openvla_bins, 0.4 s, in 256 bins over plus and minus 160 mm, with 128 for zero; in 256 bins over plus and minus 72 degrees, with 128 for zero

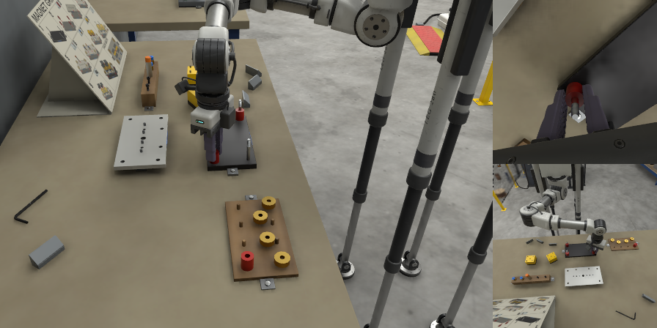R -71 -26 1013, -2 82 58, 40 -52 75, 21. Base. Camera 608, 2 -81 -58

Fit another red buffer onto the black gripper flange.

128 128 128 128 128 128 75 128 128 128
